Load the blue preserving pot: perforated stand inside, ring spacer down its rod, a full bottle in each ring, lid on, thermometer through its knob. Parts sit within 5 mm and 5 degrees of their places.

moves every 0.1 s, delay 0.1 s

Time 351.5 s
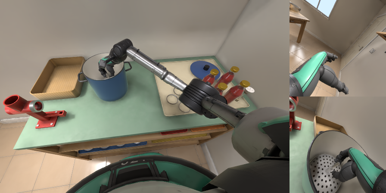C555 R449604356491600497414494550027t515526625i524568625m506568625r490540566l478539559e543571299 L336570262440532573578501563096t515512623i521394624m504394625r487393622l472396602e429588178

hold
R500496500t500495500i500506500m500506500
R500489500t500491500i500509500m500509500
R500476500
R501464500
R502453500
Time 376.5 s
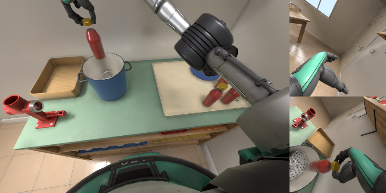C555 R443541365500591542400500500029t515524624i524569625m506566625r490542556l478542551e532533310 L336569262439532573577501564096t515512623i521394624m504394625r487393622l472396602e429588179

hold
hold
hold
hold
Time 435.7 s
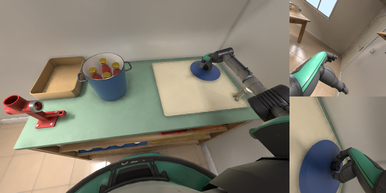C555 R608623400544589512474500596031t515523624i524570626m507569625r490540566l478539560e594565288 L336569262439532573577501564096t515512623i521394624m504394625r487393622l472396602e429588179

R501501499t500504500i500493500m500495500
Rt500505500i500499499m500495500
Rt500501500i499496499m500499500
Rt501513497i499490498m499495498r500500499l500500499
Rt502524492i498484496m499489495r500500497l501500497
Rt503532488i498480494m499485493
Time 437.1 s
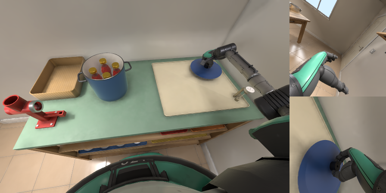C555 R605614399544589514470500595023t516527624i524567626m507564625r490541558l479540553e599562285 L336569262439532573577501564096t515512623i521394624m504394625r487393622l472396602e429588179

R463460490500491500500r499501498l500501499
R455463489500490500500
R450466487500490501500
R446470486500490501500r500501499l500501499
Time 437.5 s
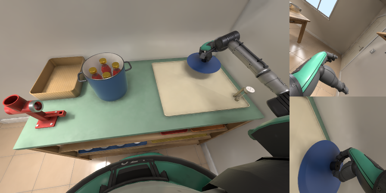C555 R590599394542589519458500591023t516528624i524567626m507564625r490542557l478541552e603560283 L336569262439532573577501564096t515512623i521394624m504394625r487393622l472396602e429588178

R445474485500490501500
R444477485500490500500
R443479485499490500500
R443480485499489500500
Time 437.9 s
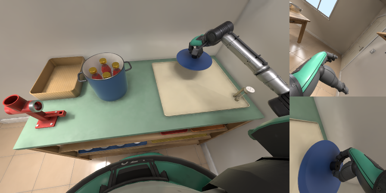C555 R568590388539589525446500584023t516528624i524567626m507564625r490542556l478542551e602560284 L336569262439532573577501564096t515512623i521394624m504394625r487393622l472396602e429588179

R442481484500489501500
R442481484500490501500
R442482484500490501500
R442483484500490500500e480501516
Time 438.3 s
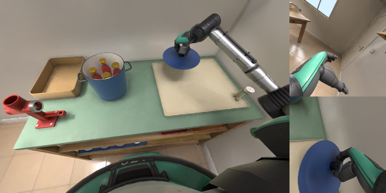C555 R545583382535589530434500576023t516528624i524567626m507564625r490542556l478542551e596562289 L336569262439532573577501564096t515512623i521394624m504394625r487393622l472396602e429588179

R443483484500490500500e479500517
R443483484500489500500e475500518
R443484484499489501500e472501517
R442485484499490501500e470500517
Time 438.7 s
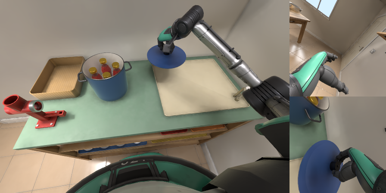C555 R522577376530589535424500565023t516528624i524567626m507564625r490542556l478542551e586562296 L336569262439532573577501564096t515512623i521394624m504394625r487393622l472396602e429588178

R442486484500490500500
R442489484500490500500
R442489484500489501500
R442492484500490501500
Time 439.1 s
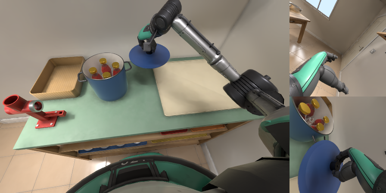C555 R498572370525589538416500554023t516528624i524567626m507564625r490542556l478542551e572562302 L336569262439532573577501564096t515512623i521394624m504394625r487393622l472396602e429588178

R442494483500490500500
R442496483500490500500
R442498483500489501500
R444499484500490501500
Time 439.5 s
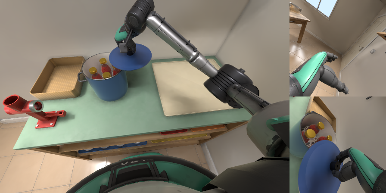C555 R475571363519589541409501541023t516528624i524567626m507564625r490542556l478542551e557561305 L336569262439532573577501564096t515512623i521394624m504394625r487393622l472396602e429588179

R448499485500491501500
R455499487501492501500
R463500490501493501500
R473500492500495500500
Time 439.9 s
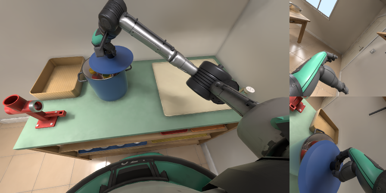C555 R455571358514589543405500530023t516528624i524567626m507564625r490542556l478542551e544559306 L336569262439532573577501564096t515512623i521394624m504394625r487393622l472396602e429588179

R482499495500497500500
R491499497
R496499498500499501500
hold
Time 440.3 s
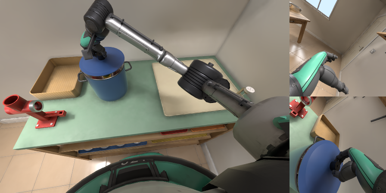C555 R448571356512589544404500526023t516528624i524567626m507564625r490542556l478542551e540558306 L336569262439532573577501564096t515512623i521394624m504394625r487393622l472396602e429588179

hold
hold
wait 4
R500500499501500499500
R500502499502500499500
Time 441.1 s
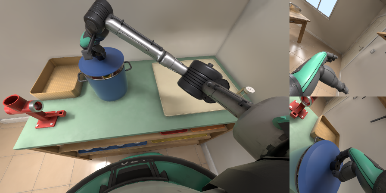C555 R448572356512589544403500526023t516528624i524567626m507564625r490542556l478542551e540558305 L336569262439532573577501564096t515512623i521394624m504394625r487393622l472396602e429588178

R500505499503500499500
R500507499503500499500
R500507498
R500505498
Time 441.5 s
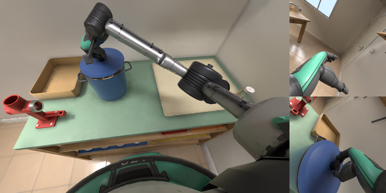C555 R448574356513587547403501526023t516528624i524567626m507564625r490542556l478542551e540560305 L336569262439532573577501564096t515512623i521394624m504394625r487393622l472396602e429588179

R500503498499500501500
R500502499498500501500
R500501500497500501500
R501501501497500501500
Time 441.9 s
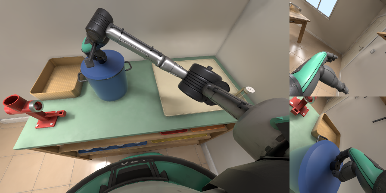C555 R447576356512588545403500526023t516528624i524567626m507564625r490542556l478542551e540560305 L336569262439532573577501564096t515512623i521394624m504394625r487393622l472396602e429588179

R501501501498500502500
R501501501498500502500
R501500500498500501500
hold
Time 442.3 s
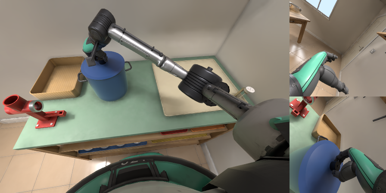C555 R448577356510590542403499526023t516528624i524567626m507564625r490542556l478542551e541561304 L336569262439532573577501564096t515512623i521394624m504394625r487393622l472396602e429588179

R500499499
hold
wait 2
R500500500t501517495i498489497m499493497
Rt499500500i500499500m500499500
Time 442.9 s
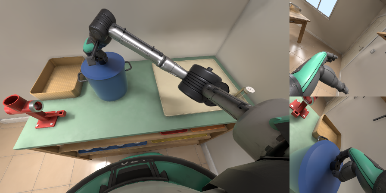C555 R448578356511590542403499526023t516528624i524567626m507564625r490542556l478542551e541561304 L336569262439532573577501564096t515512623i521394624m504394625r487393622l472396602e429588179

Rt500499500i500501500m500501500
Rt500499500i500502500m501502500
Rt500499500i500502500m500502500
Rt500498500i500503500m500503500
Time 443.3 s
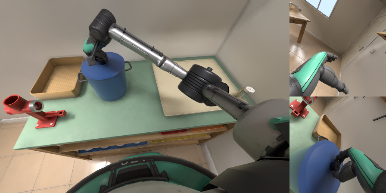C555 R448578356511590542403499526029t515524625i525570626m507567625r490542556l478542551e541561304 L336569262439532573577501564096t515512623i521394624m504394625r487393622l472396602e429588179

Rt500493500i500507500m500509500r500500503l500499503
Rt500490500i499509500m500511500r500499504
Rt500492500i499506499r500498507l501498506
Rt500496500
Rr500500504l500500503
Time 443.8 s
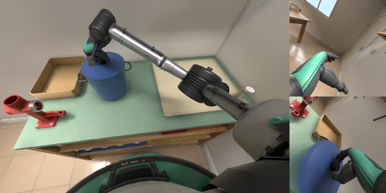C555 R448578356511590542403499526047t515515625i524578626m507577625r490541562l478540556e541561304 L336569262439532573577501564096t515512623i521394624m504394625r487393622l472396602e429588179

Rr500500502l500500502
Rr500500502l500500502
hold
Rr500500502
Rr500500501
hold
R500499500t500498500i500502500m500503500
R500495500t500492500i500508500m500509500
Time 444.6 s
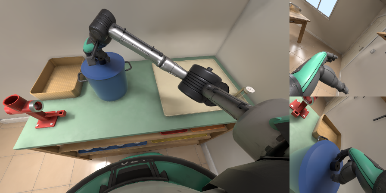C555 R448578356511590542403499526049t515515625i524579625m507579626r490540566l478539559e541561304 L336569262439532573577501564096t515512623i521394624m504394625r487393622l472396602e429588179

R501488500i500508500
R502475499
R504463499
R511454499e503479509
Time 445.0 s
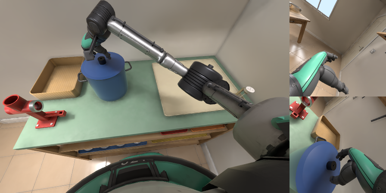C555 R448569356510590542403499526064t515507625i524586625m507587625r490540566l478539559e540557306 L336569262439532573577501564096t515512623i521394624m504394625r487393622l472396602e429588179

R519454498e509479509
R527459497
R529467497499500500500
R524479498
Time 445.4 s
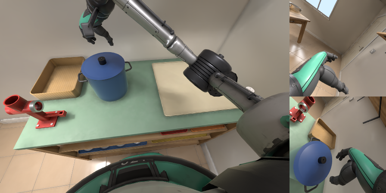C555 R458553355510590542403499526065t515507625i524586625m507587625r490540566l478539559e545551309 L336570262439532573577501564096t515512623i521394624m504394625r487393622l472396602e429588179

R515488499
R506496499
hold
hold
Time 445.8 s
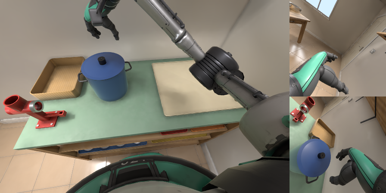C555 R462550355510590541403499526065t515507625i524586625m507587625r490540566l478539559e548551309 L336570262439532573577501564096t515512623i521394624m504394625r487393622l472396602e429588179

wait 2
R501500501500500501500
R505501503499500502500
R510503507497501504500e505510497
R517506510496503506500e507517495
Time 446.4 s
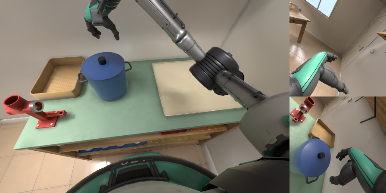C555 R463550356509591541403498526065t515507625i524586625m507587625r490540566l478539559e549552309 L336570262439532573577501564096t515512623i521394624m504394625r487393622l472396602e429588179

R523509514495504507500e510522493
R532512519494505508500e514525490
R541516522493507510500e517529486
R551521524493509511500e520533482
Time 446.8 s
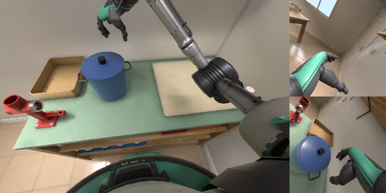C555 R473554362501594533406490532065t515507625i524586625m507587625r490540566l478539559e554562305 L336569262439532573577501564096t515512623i521394624m504394625r487393622l472396602e429588179

R562528526494512510500e523535478
R573534526494514509500e525535473
R584539523494516508500e527534468
R594544517495517506500e529533464
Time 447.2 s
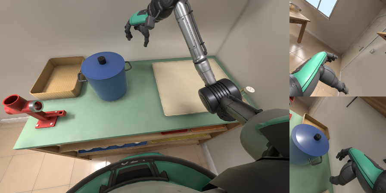C555 R498566372492596525415480549065t515507625i524586625m507587625r490540566l478539559e564576295 L336569262439532573577501564096t515512623i521394624m504394625r487393622l472396602e429588179

R604547510496519503500e530530460
R611547501496521500500e531526457
R616545491497521498500e532521454
R618542481498521495500e532517453
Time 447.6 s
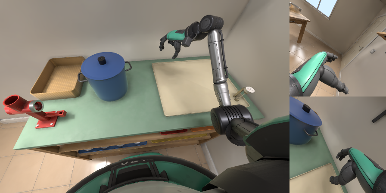C555 R540584375493597521432480571065t515507625i524586625m507587625r490540566l478539559e576587277 L336569262439532573577501564096t515512623i521394624m504394625r487393622l472396602e429588179

R618535472498520492500e531511453
R614526464498519489500e529506454
R607516459498517488500
R597509457498515487500
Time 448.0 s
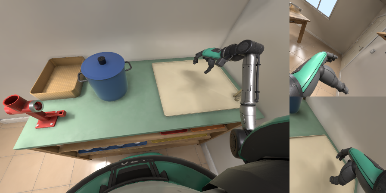C555 R588597363509598519452487587065t515507625i524586625m507587625r490540566l478539559e588590259 L336569262439532573577501564096t515512623i521394624m504394625r487393622l472396602e429588179

R587501457499513486500
R575495459499511486500
R563491463498510488500e517491472
R550489469498508489500e516490478
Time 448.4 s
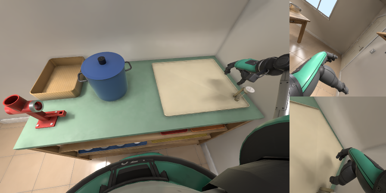C555 R622598346529594515467495594065t515507625i524586625m507587625r490540566l478539559e596588245 L336569262439532573577501564096t515512623i521394624m504394625r487393622l472396602e429588179

R538489476499506491500e512492483
R526491483499504493500e508495488
R515494490
hold
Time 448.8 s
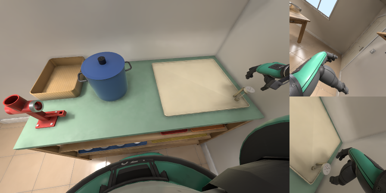C555 R637593337540591511474500596065t515507625i524586625m507587625r490540566l478539559e599585240 L336569262439532573577501564096t515512623i521394624m504394625r487393622l472396602e429588179

R501500499
hold
hold
R499508500
R499516499
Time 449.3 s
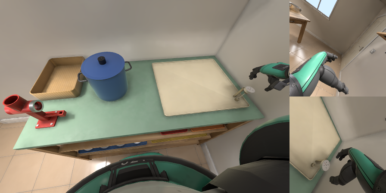C555 R638593336541591511474500597065t515507625i524586625m507587625r490540566l478539559e599586240 L336569262439532573577501564096t515512623i521394624m504394625r487393622l472396602e429588179

R498521499500500499500
R498520499
R499513500
hold
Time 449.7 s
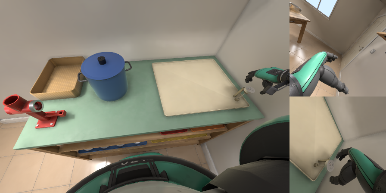C555 R637601336541590511474500597065t515507625i524586625m507587625r490540566l478539559e597588237 L336569262439532573577501564096t515512623i521394624m504394625r487393622l472396602e429588179

hold
hold
R500502500t500504500i500495500m500495500
R500505500
R500510500i500495500m500495500
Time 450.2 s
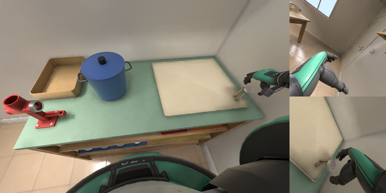C555 R638603336541590511474500597059t515509625i524583625m507583626r490540566l478539559e596588237 L336569262439532573577501564096t515512623i521394624m504394625r487393622l472396602e429588179

R500512500500500501500t500504500i500495500m500495500
R500511500i500495500m500495500
R500507500t500504500i500495500m500495500
R500504500t500504500i500495500m500495500
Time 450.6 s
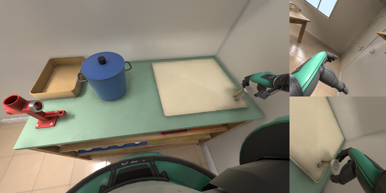C555 R638607336541591511474500597049t515513625i524577625m507577626r490540566l478539559e595589236 L336569262439532573577501564096t515512623i521394624m504394625r487393622l472396602e429588179

Rt500504500i500495500m500495500
Rt500504500i500501500m500494500
R500500500t500505500i500501500m500494500
Rt500505500m500499500
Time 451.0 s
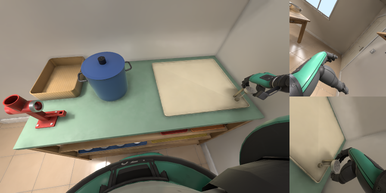C555 R638607336541591511474500597041t515518625i524576625m507572626r490540566l478539559e595589236 L336569262439532573577501564096t515512623i521394624m504394625r487393622l472396602e429588179

Rt500505500m500500499
Rt500505499i500497500m500496499
Rt501512497i499493499m499490497r500500498l501500498
Rt501520495i499488498m499486496r500500497
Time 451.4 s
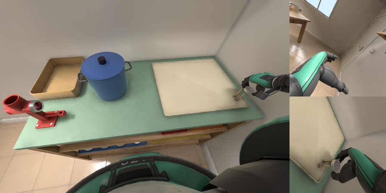C555 R637607336541591511474500597038t516521624i524576625m506572626r490540566l479539559e595589236 L336569262439532573577501564096t515512623i521394624m504394625r487393622l472396602e429588179

R500498500t501522494m499486495l501500497
R500495500t500515497i499492499m500490497r500500497
R500486500r500500497l500500498
R500474500l500500498
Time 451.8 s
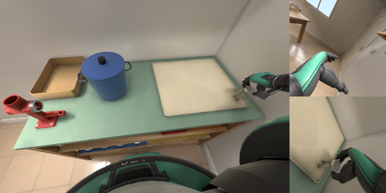C555 R637605336540591511474500597036t515521624i523575625m506571625r490540562l479540556e596588237 L336569262439532573577501564096t515512623i521394624m504394625r487393622l472396602e429588179

R499461500r500500497l500500498
R498450500500499500500
R493445501500497500500t501517496i499492498r500501497l500501498
R486445502500494500500l500501498
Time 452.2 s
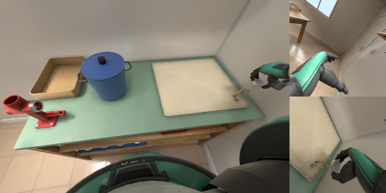C555 R636587337541591512472500596036t515521624i523574625m506571625r490540559l479540553e602584241 L336569262439532573577501564096t515512623i521394624m504394625r487393622l472396602e429588179

R474452503500491500500t501519495i499491498m500489496r500501498
R463459504500490500500t501521494i499490498m500488496r500501498l500501499
R454467504499489501500t501523494i499489498l500501499
R449473505499488501500r499501499
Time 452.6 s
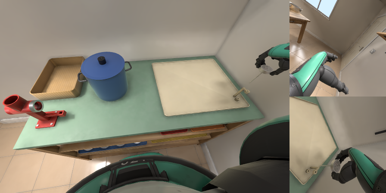C555 R623570338539591517460500591036t515521624i524574625m506570625r490542557l478541551e606578246 L336569262439532573577501564096t515512623i521394624m504394625r487393622l472396602e429588179

R446478506500488500500r499501499
R443482506500488500500
R442485506500488501500
R442487506500487501500
